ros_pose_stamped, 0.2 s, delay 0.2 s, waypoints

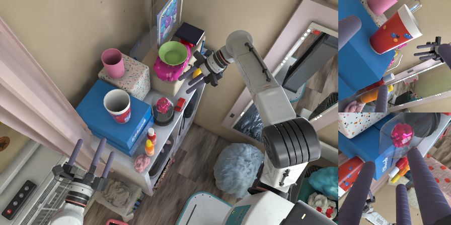R 519 -387 246, 48 50 -72, -23 -72 -65, 52. L 656 -7 296, 26 -96 -10, -37 -20 91, 116. Camera 375 87 1094, 16 -36 -92, -88 -48 4
right_pose: {position: {x: 0.5192, y: -0.3866, z: 0.2465}, orientation: {x: -0.908, y: 0.195, z: -0.196, w: 0.316}}
right_gripper: {position: 0.0520}
left_pose: {position: {x: 0.6562, y: -0.0067, z: 0.2955}, orientation: {x: 0.741, y: -0.059, z: 0.223, w: 0.631}}
left_gripper: {position: 0.1160}

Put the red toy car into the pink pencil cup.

right_pose: {position: {x: 0.4842, y: -0.4058, z: 0.1465}, orientation: {x: -0.945, y: 0.107, z: -0.168, w: 0.261}}
left_pose: {position: {x: 0.6567, y: -0.0073, z: 0.2953}, orientation: {x: 0.743, y: -0.058, z: 0.221, w: 0.629}}
